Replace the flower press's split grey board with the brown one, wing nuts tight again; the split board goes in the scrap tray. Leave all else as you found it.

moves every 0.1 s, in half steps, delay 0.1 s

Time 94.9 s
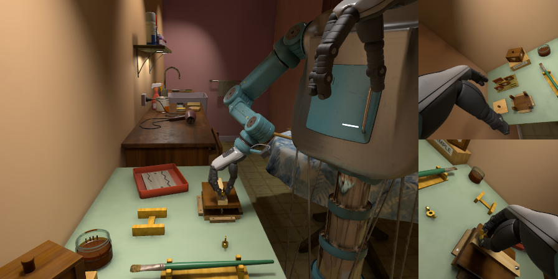C517 R512598441500600499400499497008t515534625i524557625m507557625e530537514 L544508336500600500589500546096t515512623i521394624m504394625e617500313

R500506500
R500504500
R502506500
R500508500
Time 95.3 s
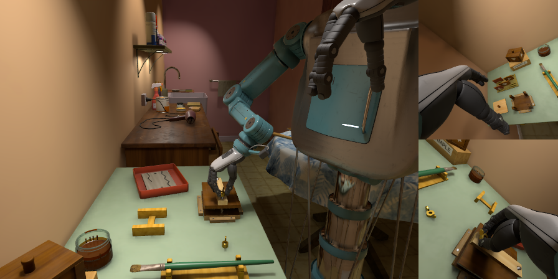C517 R512599441500600498400500497008t515534625i524557625m507557625e530537514 L544508336500600500589500546096t515512623i521394624m504394625e617500313

R500510500
hold
hold
hold
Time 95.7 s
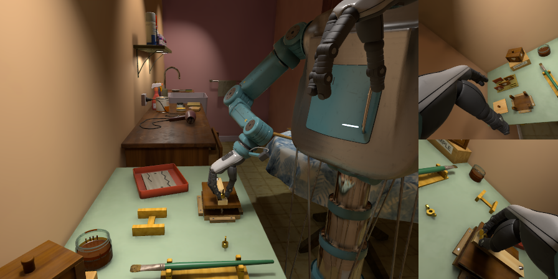C517 R512600441500600498400500497008t515534625i524557625m507557625e530537514 L544508337500600500589500546096t515512623i521394624m504394625e617500313

R496500496502500500500t501506498i499496499m499497499
R490500491t500499500i500499500m500499500
R485500481502498502500i500501500m500501500
R479500475
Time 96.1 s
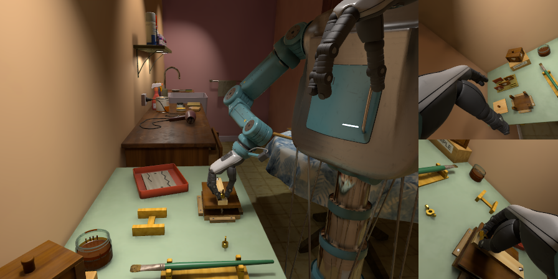C517 R510600438500600500400500496013t514530626i524557625m507558626e530538512 L545508337500600500589500546096t515512623i521394624m504394625e617500313

R471500473t502503499i500503500m500502500
R461500482t500501499i500503500m500502500
R460498498t500495499i500508500m500507500
R463500514500498500500t500489499i500512500m500512500
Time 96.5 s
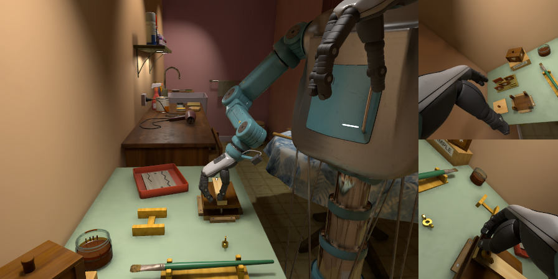C517 R503600436500600500400500496019t516528625i524562625m507562625e528537509 L544508336500600500589500546096t515512623i521394624m504394625e617500313

R473500529t499487499i500512500m500512500
R488500539t499490499e496482536
R510500540t498493499e500484536
R524500533500498500500t498496499
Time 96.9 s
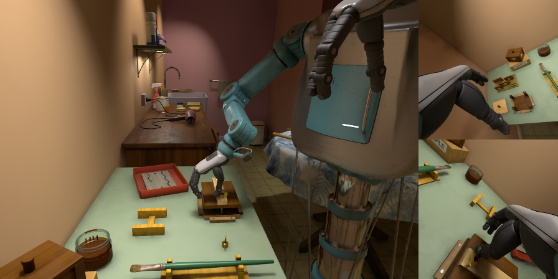C517 R501600443500600500400500495038t516519624i524572625m507572625e527534515 L544508336500600500589500546096t515512623i521394624m504394625e617500313

R537502518t498498500
R542502502
R537502482t499500500
R524500467t500501500
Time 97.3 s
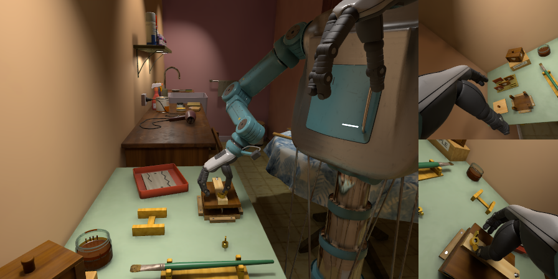C517 R509600443500600500400500494040t513517623i524573625m507572625e530535517 L544508337500600500589500546096t515512623i521394624m504394625e617500313

R508500460500498500500t501502501
R492500460
R474500469t502503501
R463500482
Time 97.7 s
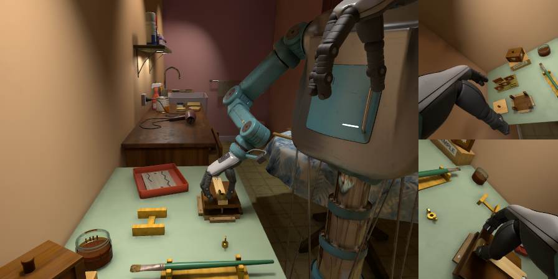C517 R507601435500600500400500493039t514518625i524573625m507572625e529538510 L544508336500600500589500546096t515512623i521394624m504394625e617500313

R460500502t502504500
R463500518500498500500t501504500
R476498531t501504500e489480529
R492500540
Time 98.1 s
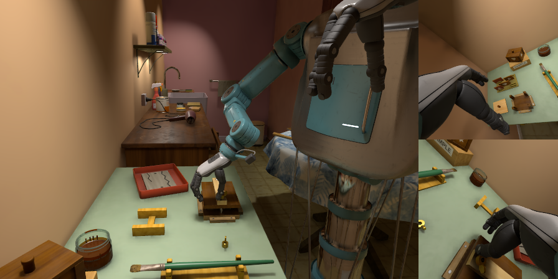C517 R500600438500600500400500492037t516521625i524573625m507572625e527535512 L544508336500600500589500546096t515512623i521394624m504394625e617500313

R512500537t499503499
R527502529500498500500
R531502514t497500499
R528502505t497497500
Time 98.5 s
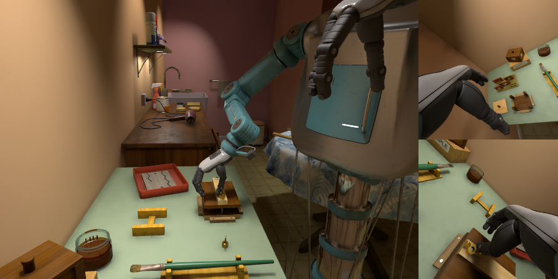C517 R505600444500600500400500492032t516526624i524573625m507572625e529534518 L544508337500600500589500546096t515512623i521394624m504394625e617500313

R518502499
R508500498t499496501
Rt499496501
Rt500496501
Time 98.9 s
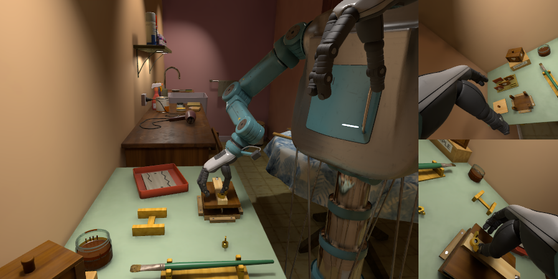C517 R507601444500600500400500491035t514522624i524573625m507572625e529535518 L544508337500600500589500546096t515512623i521394624m504394625e617500313

R502500498
R508500494
R515500489t502498500
R519500477
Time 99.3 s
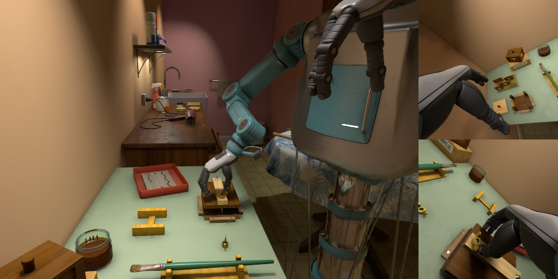C517 R508600443500600500400500491037t513521625i524573625m507572625e530535517 L544508337500600500589500546096t515512623i521394624m504394625e617500313

R512500465
R496500460
R478500465t502501500e488500467
R465500482t502502500
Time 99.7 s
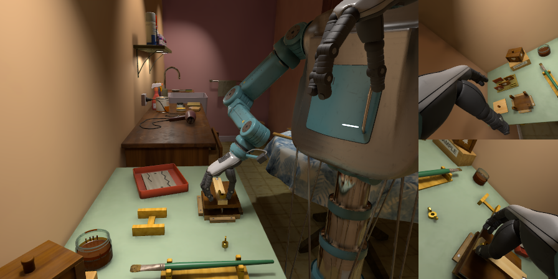C517 R507601435500600500400500491039t515518625i524573625m507572625e529538510 L544508336500600500589500546096t515512623i521394624m504394625e617500313

R458500498
R463500516t501503500
R472500531t500503499
R490500541t500504499
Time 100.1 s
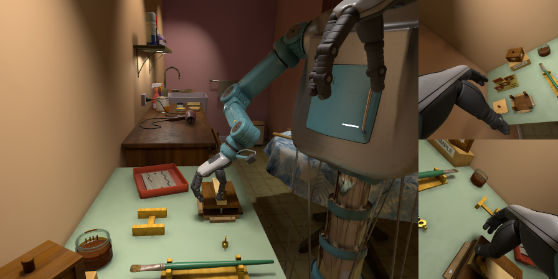C517 R501601438500600500400500491038t517520625i524573625m507572625e527535512 L544508336500600500589500546096t515512623i521394624m504394625e617500313

R508500540t499503499
R524500531t498502500
R535502518t497500500
R536502502
